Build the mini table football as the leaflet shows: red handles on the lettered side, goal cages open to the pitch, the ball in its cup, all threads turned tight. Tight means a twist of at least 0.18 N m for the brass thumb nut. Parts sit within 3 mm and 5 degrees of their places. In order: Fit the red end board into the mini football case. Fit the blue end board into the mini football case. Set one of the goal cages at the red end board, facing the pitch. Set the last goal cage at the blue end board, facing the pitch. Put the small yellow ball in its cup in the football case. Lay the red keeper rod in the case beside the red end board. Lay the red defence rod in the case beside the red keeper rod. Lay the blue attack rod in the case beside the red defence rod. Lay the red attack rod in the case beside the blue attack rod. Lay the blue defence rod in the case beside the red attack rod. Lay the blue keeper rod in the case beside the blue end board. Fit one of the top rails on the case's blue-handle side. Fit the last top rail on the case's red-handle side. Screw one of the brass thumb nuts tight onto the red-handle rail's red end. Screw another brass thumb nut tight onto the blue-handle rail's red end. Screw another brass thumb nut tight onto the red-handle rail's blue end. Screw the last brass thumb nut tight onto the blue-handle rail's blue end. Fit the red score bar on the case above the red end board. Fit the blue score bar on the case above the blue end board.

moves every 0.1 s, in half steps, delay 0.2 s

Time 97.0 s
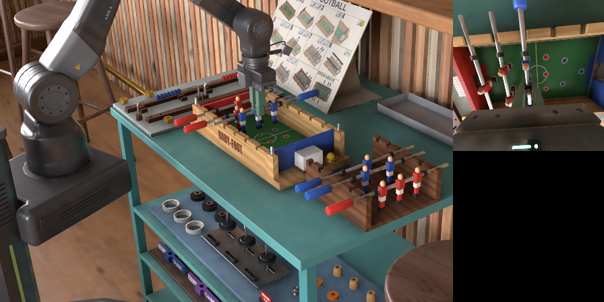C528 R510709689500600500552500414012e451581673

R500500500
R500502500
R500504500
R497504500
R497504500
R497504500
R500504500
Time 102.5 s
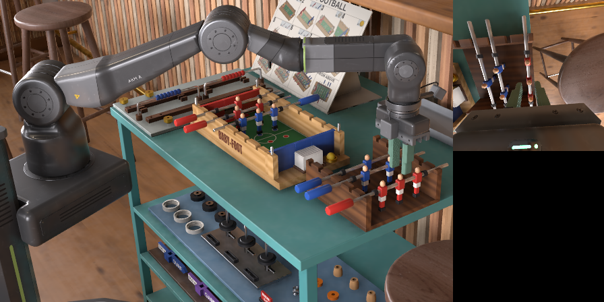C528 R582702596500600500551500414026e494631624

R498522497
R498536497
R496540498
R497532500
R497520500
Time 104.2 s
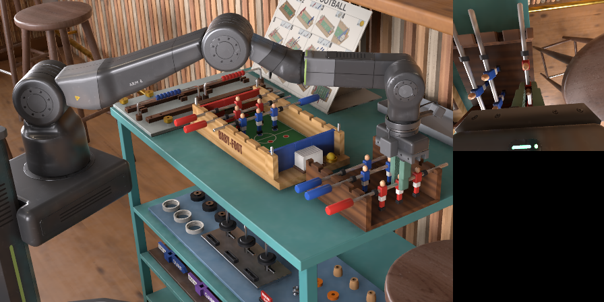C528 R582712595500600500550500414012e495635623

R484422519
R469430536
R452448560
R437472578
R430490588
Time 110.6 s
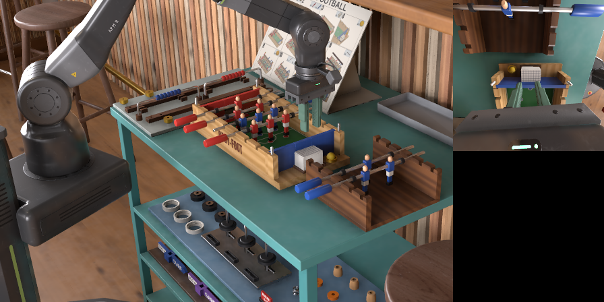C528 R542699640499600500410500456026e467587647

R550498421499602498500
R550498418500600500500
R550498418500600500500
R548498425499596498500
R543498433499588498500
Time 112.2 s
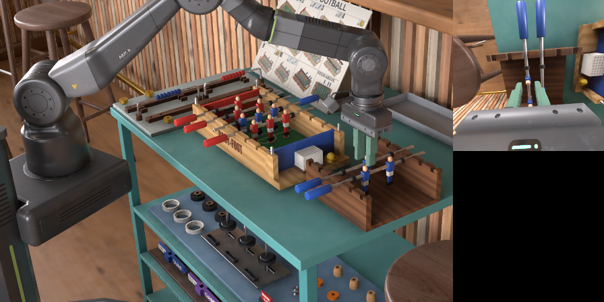C528 R565702607500600500449500586026e483607630

R499534498
R499542498
R497534500
R498520501
R498510501
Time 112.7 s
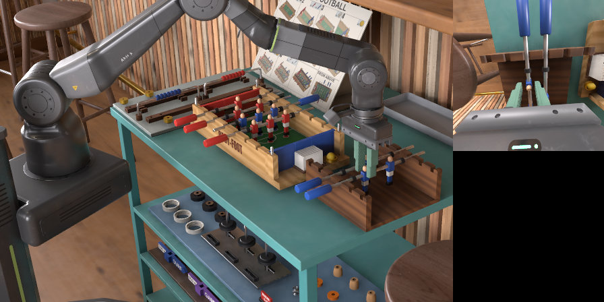C528 R565710606500600500448500586026e485610630

R497504500502500499481
hold
hold
hold
hold
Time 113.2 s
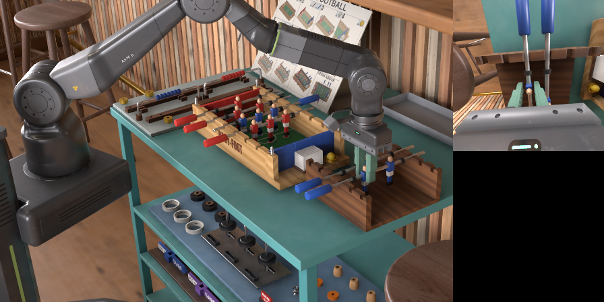C528 R565712606501600500448500586012e486611629

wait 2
R498488501
R497476500
R497452500
R497434502500498500500
R494432509500488500500
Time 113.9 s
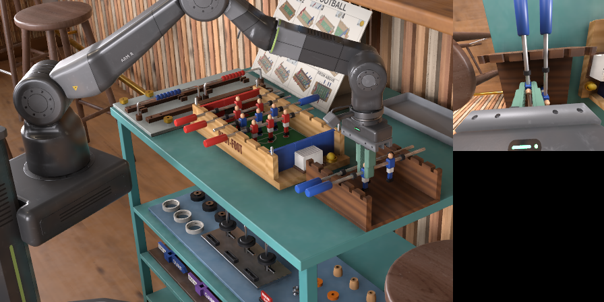C528 R565708606501600500448500586012e484609629

R488446518500476500500
R480466534500452500500
R471484552498430501500
R465494566498416501500
R462496571500408500500
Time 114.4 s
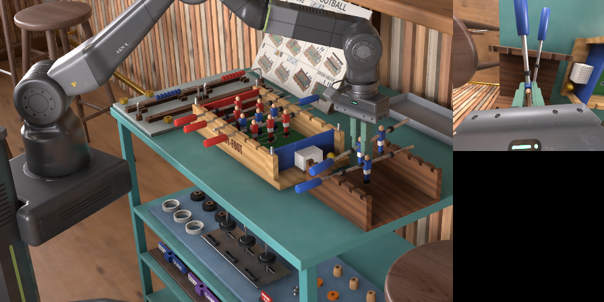C528 R562696612500600500427500569012e480602632

R462498571500404500500
R459498570500402500500
R459498570500402500500
R460496572500402500500
R462498571501402502500
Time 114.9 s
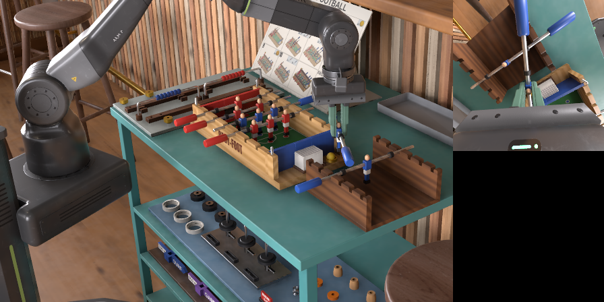C528 R552696631500600500401500488012e473593641

R462498571501402502500
R460498572500404500500
R460496572500404500500
R460496572500402500500
R462498571500402500500
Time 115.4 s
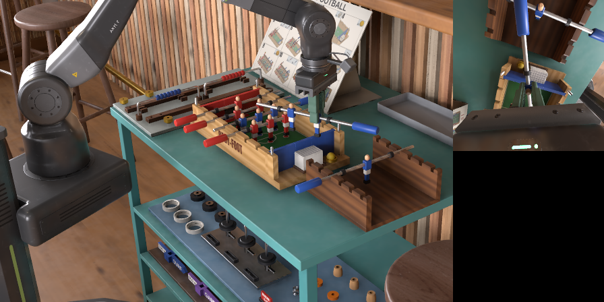C528 R542696650500600500449500414012e466586651

R460500569500404500500
R463504565501410502500
R470514555501426502500
R479530539500444500500
R486544522500468500500
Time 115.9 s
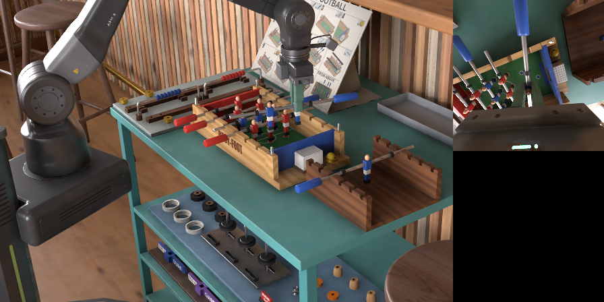C528 R533697669500600500533500406012e459583660

R491548509500488500500
R497538502
R498522501
R497508500502500499500
hold
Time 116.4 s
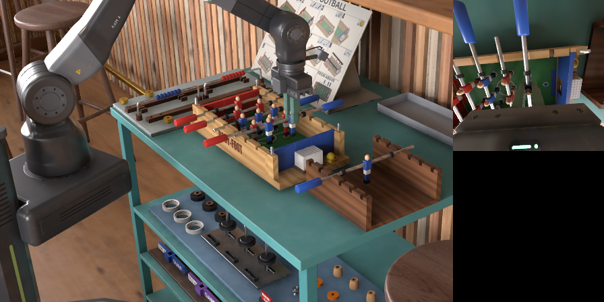C528 R531708673499600500551500414012e463587665

hold
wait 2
R499500498499498498500
R499504498
R497504500
R497504500
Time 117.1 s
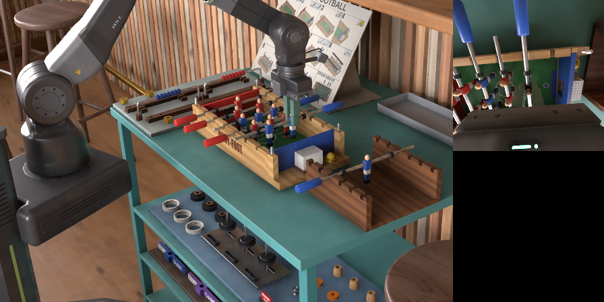C528 R531709673500600500552500415012e463587665

R497504500
R497504500
R497502500
R499504498
R499506498
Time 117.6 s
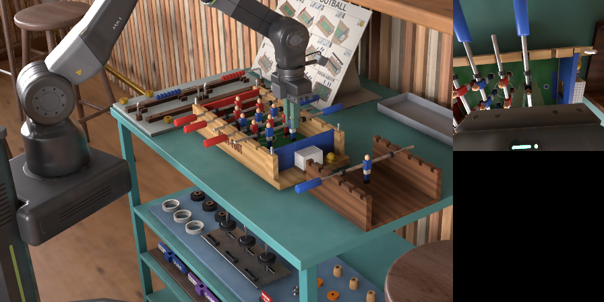C528 R531711673500600500552500415012e464588665

R497506500
R497504500
hold
R498500501500500500500
hold
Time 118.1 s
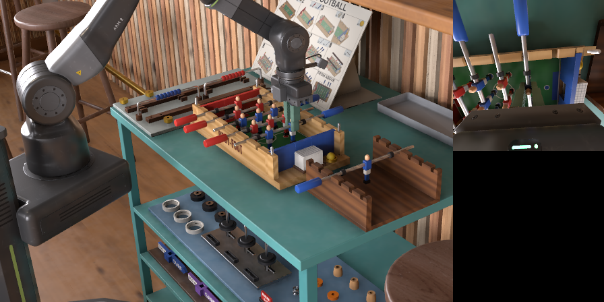C528 R530712672500600500552500415012e464589665

hold
R497500500500500500511
hold
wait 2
R497496500
R497488500
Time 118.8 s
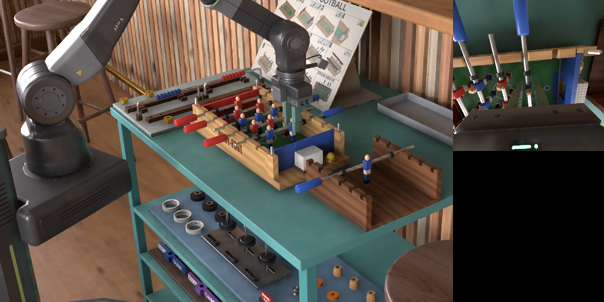C528 R531713672500600500552500415023e465589665

R498476501
R500456500
R497440500500500500503
R499444498
R501460494
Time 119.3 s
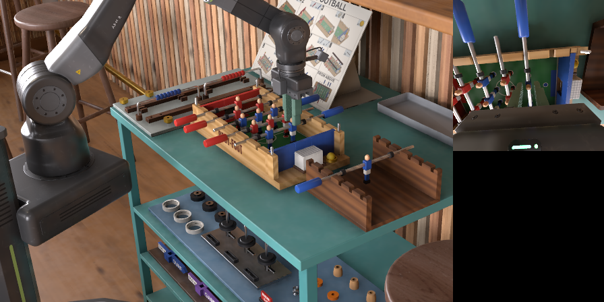C528 R531706673500600500552500415023e463587664

R512480479
R524492461
R540498438
R553498422
R559500410
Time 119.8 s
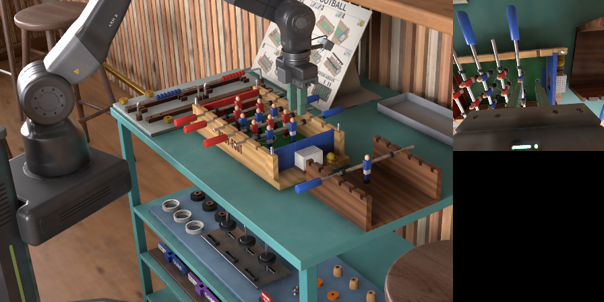C528 R536699665500600500552500415026e462585659

R561498409
R560498407
R560498407500502497500
R562498408
R561498409
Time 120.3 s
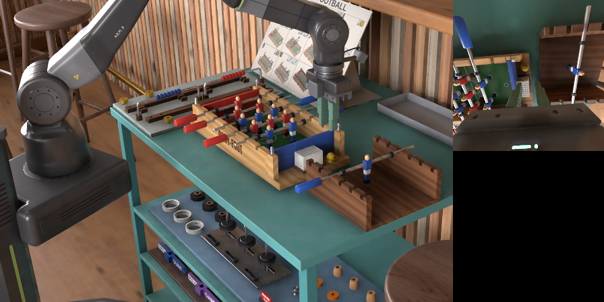C528 R553699640500600500552500414026e473594647

R555498418
R546498429
R530502452
R515508472
R506512491
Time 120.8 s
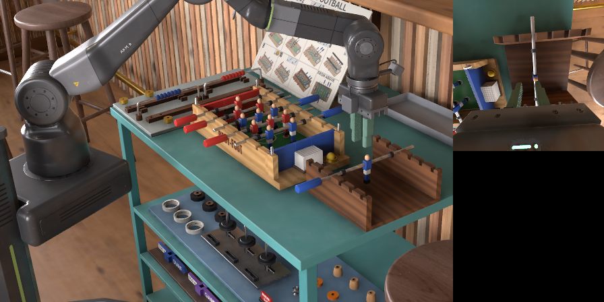C528 R566699621500600500551500414026e481604638

R499512498
R497506500
R497502500500502500500
hold
R498498501500500500500
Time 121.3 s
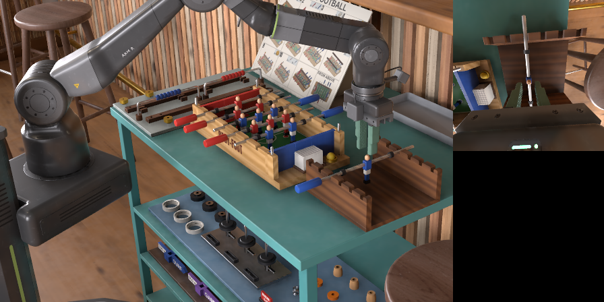C528 R568702619500600500551500414026e484607636

R498498501
R497508500
R497518500500502500500
R497532500
R497538500
R497534500
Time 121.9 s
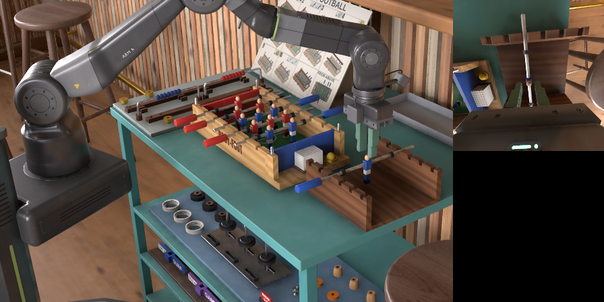C528 R568705619500600500550500414026e485610636

R497522500
R497510500
R498502501500500500481
hold
hold
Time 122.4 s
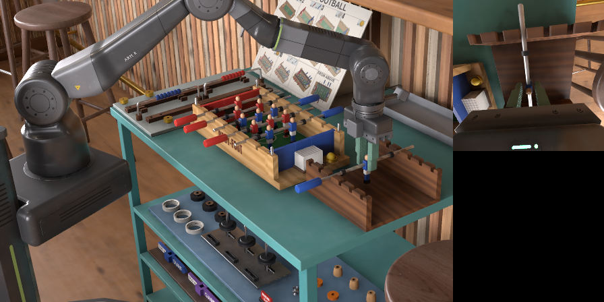C528 R568712619500600500550500413026e486612636

hold
hold
hold
hold
hold
R497496500
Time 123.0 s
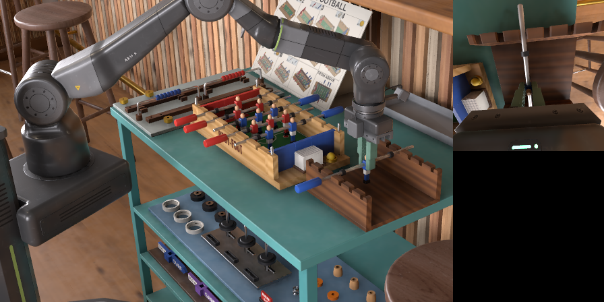C528 R568712619500600500550500413012e487613636

R497488500
R497474500
R496450501499502498500
R494432502500508500500
R486432512500526500500
